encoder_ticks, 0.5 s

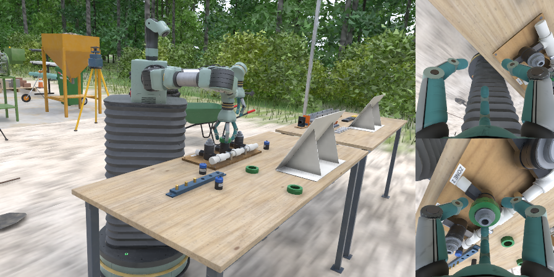R joints 98 45 -109 124 -120 90 -94, 405 -196 92, 0 0 -100, 83 -56 0, 69, tips 0 -42 146, 37 21 146, -37 21 146. L joints 92 20 -83 94 -129 120 -23, 501 54 184, 0 0 -100, 54 -84 0, 70, tips 0 43 146, 37 -21 146, -37 -21 146. Torso joints 348. Base. Camera 101 -1774 484, 13 96 -24, 99 -12 6
3162,2556,808,3459,687,3076,976,69,0,-42,146,37,21,146,-37,21,146,3094,2274,1099,3120,584,3411,1783,70,0,43,146,37,-21,146,-37,-21,146,348,0,0,2048

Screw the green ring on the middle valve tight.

3225,2539,721,3460,732,2995,353,56,0,-35,146,31,18,146,-31,18,146,3094,2274,1099,3120,584,3411,1783,70,0,43,146,38,-22,146,-37,-21,146,348,0,0,2048
